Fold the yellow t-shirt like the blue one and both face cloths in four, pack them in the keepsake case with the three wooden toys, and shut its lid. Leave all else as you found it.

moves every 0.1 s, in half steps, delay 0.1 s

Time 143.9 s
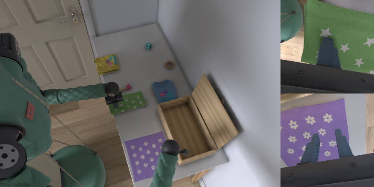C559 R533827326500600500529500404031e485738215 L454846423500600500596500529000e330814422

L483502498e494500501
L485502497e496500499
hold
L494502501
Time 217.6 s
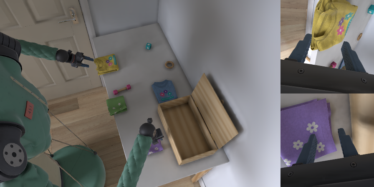C559 R522837358530595509591469528031e455787238 L406830502573564522561423519060e254738479

R474488492499500506487
R471492490497500513500
R469496490496500517490
R469504490494500520500
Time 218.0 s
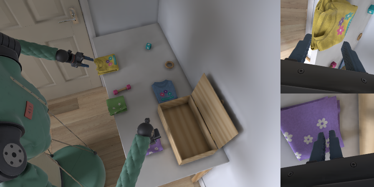C559 R516835357524597507593475529000e454787237 L406830502573564522561423519060e254738479

R469510489493500522500
R471514490494500520500
R475520491496500519500
R480526492496500517500
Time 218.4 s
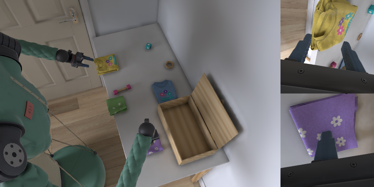C559 R510838355509600503595491529000e454788238 L406830502573564522561423519060e254738479

R487528495495500513500
R491528496
R495524497
R497514497500500500500
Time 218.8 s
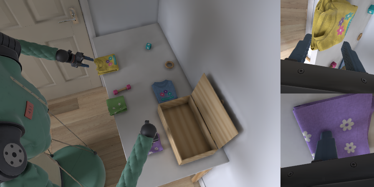C559 R507845355500600500596500530000e454789241 L406830502573564522561423519060e254738479

R497504497
R493502495
R486500493
R480500492
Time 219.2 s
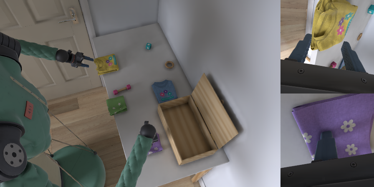C559 R507846354500600500596500530000e453789240 L406830502573564522561423519060e254738479

R477500491
R475500491
R474500492
R473500490
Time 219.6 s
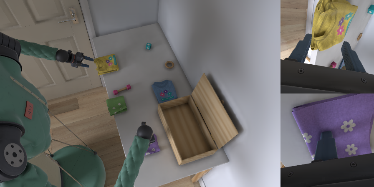C559 R502846353501600500596499530000e451789238 L406830502573564522561423519060e254738479

R471500488
R469500489
R469500489
R469500489e480506492
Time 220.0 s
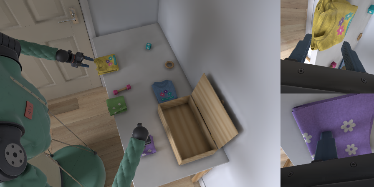C559 R496846351500600500596499530000e448790235 L406830502573564522561423519060e254738479

R467502489
R466500487
R466500487
R469502489
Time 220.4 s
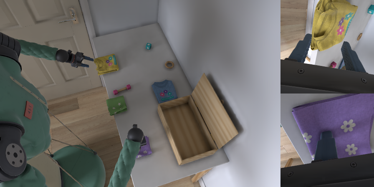C559 R490846349501600500596499530000e444790232 L406830502573564522561423519060e254738479

R469500489
R469500489
R469502489
R471500490
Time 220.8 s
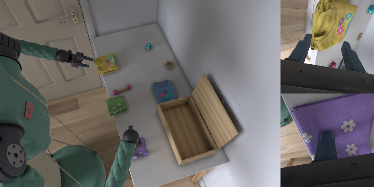C559 R484846347500600500596499530000e441790229 L406830502573564522561423519060e254738479

R471500490
R473502490
R477500491
R480500492
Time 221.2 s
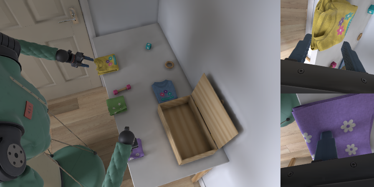C559 R478846345501600500596499530000e438790226 L406830502573564522561423519060e254738479

R482502494
hold
R495500497
hold
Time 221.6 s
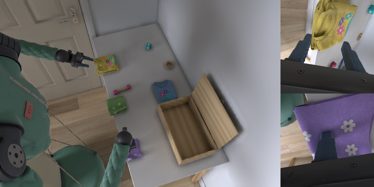C559 R475846345500600500596500530000e437790225 L406830502573564522561423519060e254738479

hold
Le501506496
Le496518480
Le493530467
Le491536459
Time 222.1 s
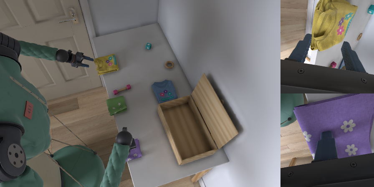C559 R475846345500600500596500530000e437790225 L406830502573564522561423519060e253740477

Le492538457
Le496540454
Le497540451
Le499542449
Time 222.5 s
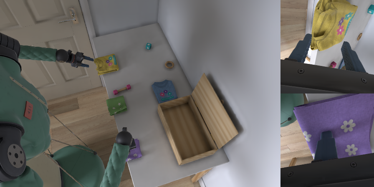C559 R475846345500600500596500530000e437790225 L406830502573564522561423519060e251748467

Le500546447
Le503548442
Le506550437
Le510552434
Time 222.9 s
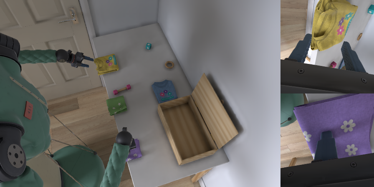C559 R475846345500600500596500530000e437790225 L406830502573564522561423519060e251757455

Le515556429
Le520558426
Le526560423
Le533562419
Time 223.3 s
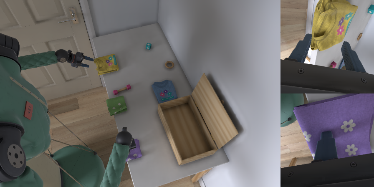C559 R475846345500600500596500530000e437790225 L406830502573564522561423519060e253769440

Le540562413
Le548564411
Le547556424
hold
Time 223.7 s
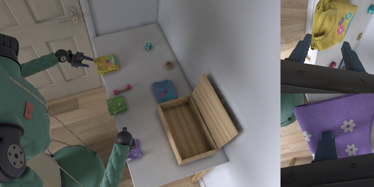C559 R475846345500600500596500530000e437790225 L406830502573564522561423519060e261782421

hold
hold
R498492498 L498502500500500498500
R495482497 L498506498502500498500
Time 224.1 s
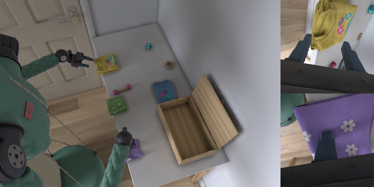C559 R475846345500600500596500530000e437790225 L406830502573564522561423519060e264785417

R495476497504500491500 L498510498502500498500
R493474497506500482500 L498510498501500496500
R488474494507500478500 L496510499501500496500
R487474495509500475500 L496514499503500495500
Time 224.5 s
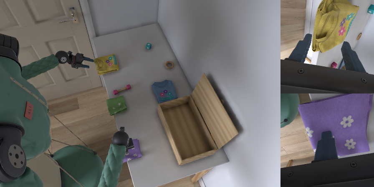C559 R474841344509600503595491529000e436789222 L406832502575562523559422519060e264785416

R485478495508500474500 L498514500501500496500
R480482492508500472510 L498514500501500496500
R475484491510500469508 L500514500503500495500
R475486491510500469514 L500514500503498493503
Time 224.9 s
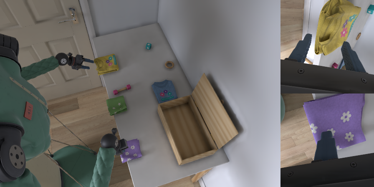C559 R471837343529595509591470528001e431787216 L406836502577559524557419518060e263784416

R474492492510500469500 L500514500
R474496492510500469507 L500512500501500496500
R471500490511500467500 L500512500503500493500
R474502492511500467508 L500512500503500493500
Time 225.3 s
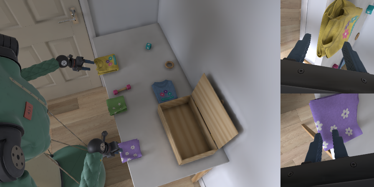C559 R465836341550585516581448525021e422786209 L406839502579556525553417517063e263784417

R476506493510500469500 L502510502501500496500
R478510493510500469507 L502508502501500496500
R482514494510500469500 L502508502503500495500
R485516495510500471508 L502506502503500495500
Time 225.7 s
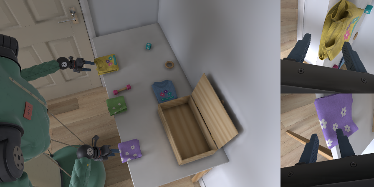C559 R461837340566572521569431521036e412785204 L407842503581553525550415516063e262784419

R489514496508500472500 L504504501501500496500
R493516497508500474506 L504504499501500496500
R496518499507500476500 L504504501501500496500e500498510
R500516500507500478500 L502504502501500496503e498496511
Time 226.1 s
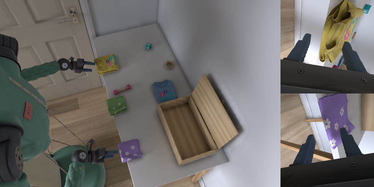C559 R458842339581553525551415515050e404786203 L408844503583549526547413515063e262783421

R504516499506500482500 L502502502501500496500e498496511
R504514499505500485500 L502500500
R504506499
hold
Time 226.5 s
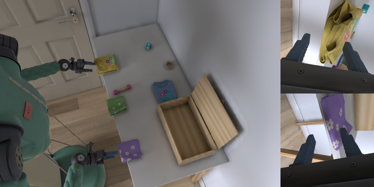C559 R459845339587541527539409512050e400788204 L409844504584547526545412514066e262782423

R500498500
hold
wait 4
L501498496
hold
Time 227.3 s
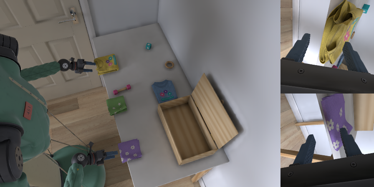C559 R459845340587541527539409512050e400788205 L409844503584547526545412514066e262782423

L500496498
hold
hold
L506500501504502491503
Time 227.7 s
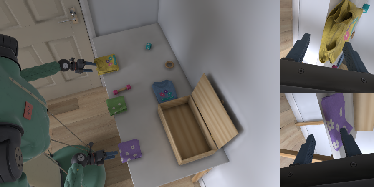C559 R459845340587541527539409512050e400788205 L409844503584547526545412514066e262783422

L513500503505502485506e481462580
L512502506505500485500e492478557
L512502506505498487500e514516491
L512502506505500487503e539552426
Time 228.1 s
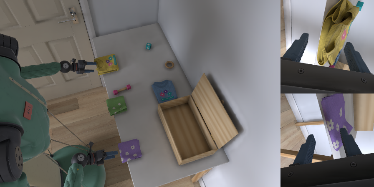C559 R459845340587541527539409512050e400788205 L411845504588538527536408511072e260778433

L513498503505500485500e563574388
L516498500505500485500e566568401
L526498505
L529500510502500498497
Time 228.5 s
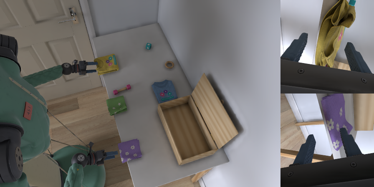C559 R459845339587541527539409512050e400788205 L415845505592528528526404508075e271791414

L527500510
L520498508500500500491
L511490504
L502486500500500500492
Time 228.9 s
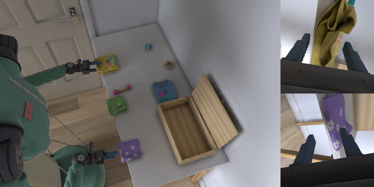C559 R459845340587541527539409512050e400788205 L421846507592527528526404508066e275793418

L493486495
L491488496500500500492
L491490496
L491490498500500500490
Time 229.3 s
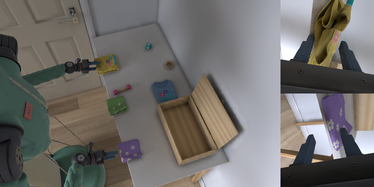C559 R459845340587541527539409512050e400788205 L420843507592528528526404508050e273792419

L496492499
L500494500500500500490
L502496500
L502500500500500498490
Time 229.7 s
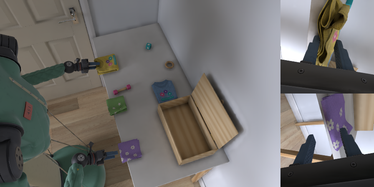C559 R459845340587541527539409512050e400788205 L419842507592528528527404508030e272791420

L502504500
L500504498502500500491
L496504499
L495504497500500500494
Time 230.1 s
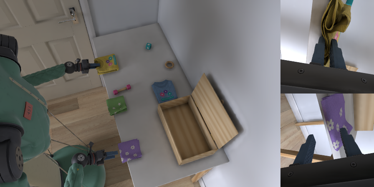C559 R459845340587541527539409512050e400788205 L420843507592527528526404508011e274792418

L496504499500500500494
L496502499
L498502498
hold
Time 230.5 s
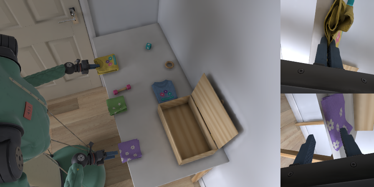C559 R459845340587541527539409512050e400788205 L419845507592527529526404508004e274793416

L498500500
hold
L498498498
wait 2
L500490500497500505500
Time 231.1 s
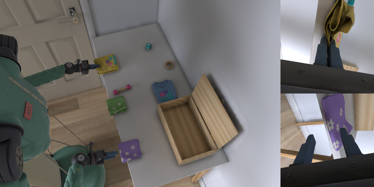C559 R459845340587541527539409512050e400788205 L419845507592527528526404508004e275793416

L500484500496500511500
L498482502497500513500e444426625
L498480500496500511500e459432610
L503472495496502509500e486480530
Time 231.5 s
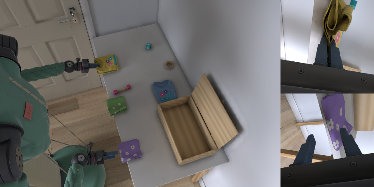C559 R459845340587541527539409512050e400788205 L419843507590534528532406510004e266783433

L503470495496500511500e510526455
L504468499497498513500
L506466501496500517500
L509468502494500518500
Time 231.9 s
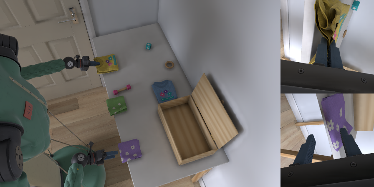C559 R459845340587541527539409512050e400788205 L420837507587542527540409512004e267785430

L509466504494500518500
L511464504496500517500
L513466503496500517500
L515466503496500517500
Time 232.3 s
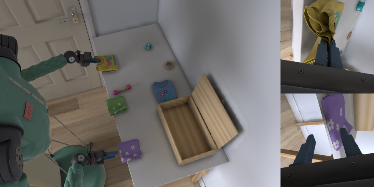C559 R459845340587541527539409512050e400788205 L422830507580554525552416516004e274792424

L515464503494500518500
L517464502494500518500
L519464504496500517500
L519466504495500515500
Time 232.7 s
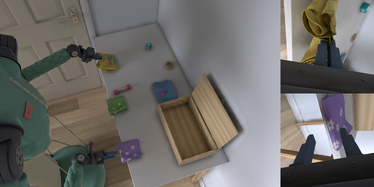C559 R459845340587541527539409512050e400788205 L426823508572566522563424519004e281795428

L519466504495500515500
L523464503494500518500
L523464503494500518500
L525466503496500517500
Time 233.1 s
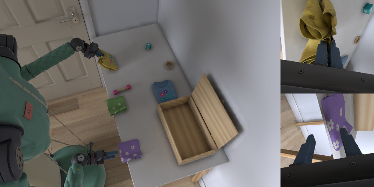C559 R459845340587541527539409512050e400788205 L431817509563575520572434522004e288797438

L527466500496500517500
L527466500494500518500
L525466501494500518500
L527466500494500518500
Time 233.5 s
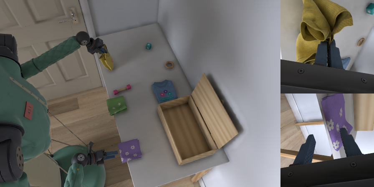C559 R459845340587541527539409512050e400788205 L437810510553583517579445525004e297797450

L529466502496500517500
L529468500496500517500
L529466500494500518500
L528468498494500518500
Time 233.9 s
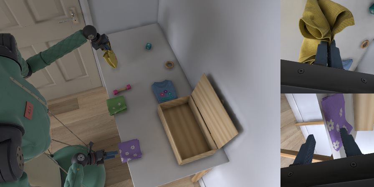C559 R459845340587541527539409512050e400788205 L443803511541590514586457527004e309795463

L528468498496500517500
L527470494497504513500e551484546
L527472494497510505500e537484537
L527474492498514500500
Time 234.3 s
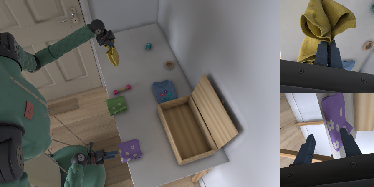C559 R459845340587541527539409512050e400788205 L449798511531595510590467528004e321793474

L526474490500514498500
L528474488500514498500
L530474487500514500500
L529476485500514500500
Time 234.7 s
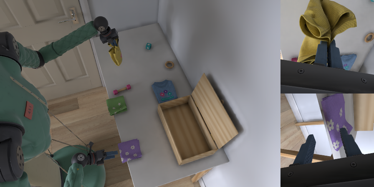C559 R459845340587541527539409512050e400788205 L456793509531595506593468518004e327791479

L531476485502514498500
L533476482500514498500
L534476480500516498500
L534476478500516500500
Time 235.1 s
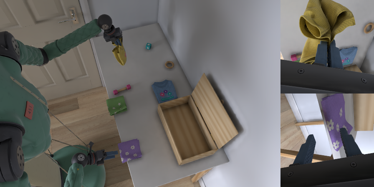C559 R459845340587541527539409512050e400788205 L463788506532595503594468508004e333789483

L534478476500514500500
L536478476500514498500
L537478473500514498500
L537476471502514498500
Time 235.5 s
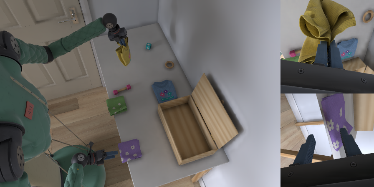C559 R459845340587541527539409512050e400788205 L471784502533595499595467497004e341788486

L538478469502514500500
L540480467500514500500
L542480466500514498500e545486517
L541482464500514498500e540480524
